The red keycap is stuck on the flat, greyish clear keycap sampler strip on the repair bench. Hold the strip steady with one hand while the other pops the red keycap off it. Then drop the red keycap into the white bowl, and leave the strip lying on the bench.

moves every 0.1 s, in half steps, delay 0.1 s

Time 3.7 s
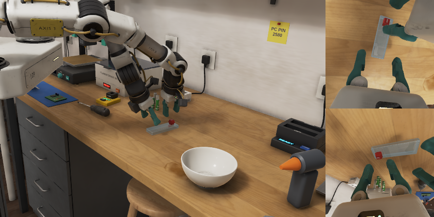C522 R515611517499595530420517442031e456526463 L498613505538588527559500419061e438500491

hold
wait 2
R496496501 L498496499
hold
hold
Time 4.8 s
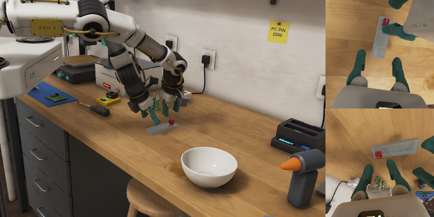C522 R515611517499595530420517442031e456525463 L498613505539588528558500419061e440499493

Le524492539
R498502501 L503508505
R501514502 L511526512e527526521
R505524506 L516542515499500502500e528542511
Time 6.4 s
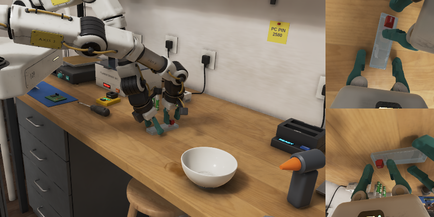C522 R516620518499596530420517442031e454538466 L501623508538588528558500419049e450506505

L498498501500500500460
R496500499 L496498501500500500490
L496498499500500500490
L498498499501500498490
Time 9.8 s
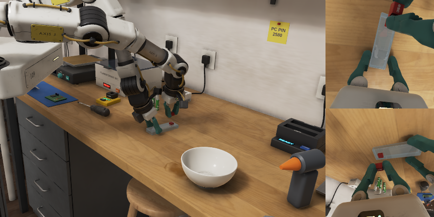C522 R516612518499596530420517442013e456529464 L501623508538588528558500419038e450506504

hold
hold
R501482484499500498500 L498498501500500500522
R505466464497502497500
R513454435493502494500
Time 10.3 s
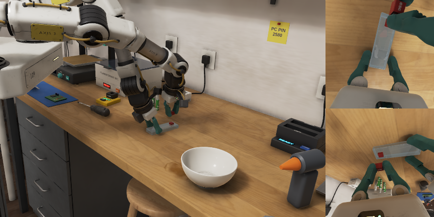C522 R516611517500596529420518442013e457525461 L502623508538588528558500419039e450506504

R518454413492502493500
R523458396490502493500
R523464390488502490500
R524472384486502490500
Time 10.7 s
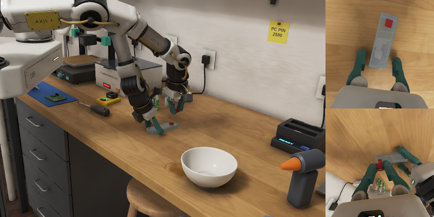C522 R521602497507597523420519443013e457513451 L501623508538588528558500419060e450506504

R526476380486502490500 L496496499
R527484381486502490500 L494486498
R527490381487502488500 L493472496
R527498381485502487500 L489458495
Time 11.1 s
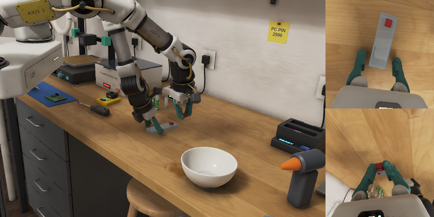C522 R526599474514598514421520442013e456507441 L501621507538588528558500419060e450504504

R527504383486502485500 L486446492
R528514385486504485500 L482442490
R528524385486504485500 L481442488
R528540392486504485500 L479444487
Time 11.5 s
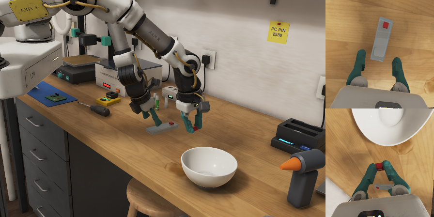C522 R531601453522597506422522442013e455508434 L498611506538588527558500419060e445494506

R526552399486504485500 L479446487
R521562425490502491500 L481456488
R515564444 L484468491
R509554469 L489482495
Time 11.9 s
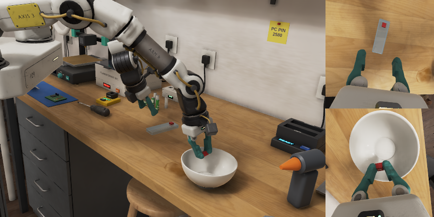C522 R537613434529596498422522441013e457518430 L495601503538588527558500419060e441487508

R505542485
R503522497
hold
hold
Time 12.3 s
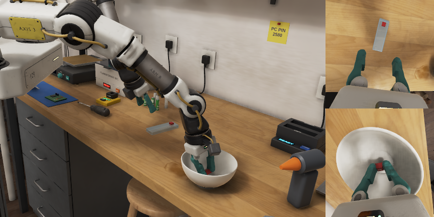C522 R538619432529596498422523441013e457525430 L494601502538588528558500419060e441486508

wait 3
R497498503
R499498504
hold
hold
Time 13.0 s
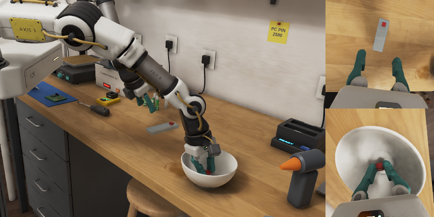C522 R538619432529596498422523441013e457525430 L494601502538588528559500419060e441486508

hold
R497498503500500500519
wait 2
R498496501
hold
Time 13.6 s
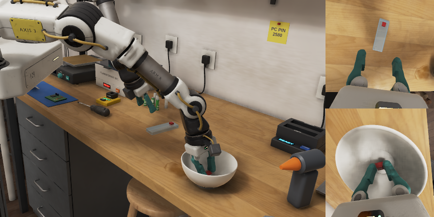C522 R538619432529596498422523442032e457525430 L494601502538588528559500419060e441486508

hold
R496494501
R494474500
R491448502
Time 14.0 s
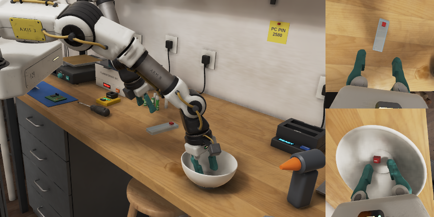C522 R538616432529596498422523441032e457523430 L494601502538588528559500419060e441486508

R487416502
R482398503500500500529
R485400502
R487420502
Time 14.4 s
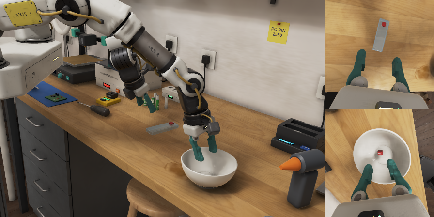C522 R535598433530595498422523441035e454507428 L494601502538588528559500419060e441486508

R491444502
R493460502
R496476501
hold
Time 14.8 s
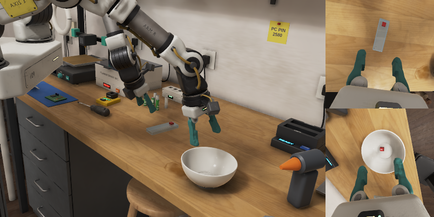C522 R534592433530595498422523441061e452501427 L494601502538588528559500419060e441486508

hold
hold
hold
hold
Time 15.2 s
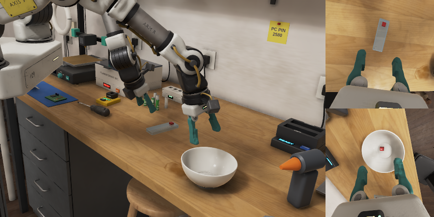C522 R534592432529596498422523441061e452501427 L494601502538588528559500419060e441486508

hold
hold
hold
hold
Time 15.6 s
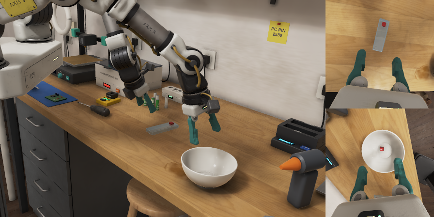C522 R534592432529596498422523441061e452501427 L494601502538588528559500419060e441486508

done
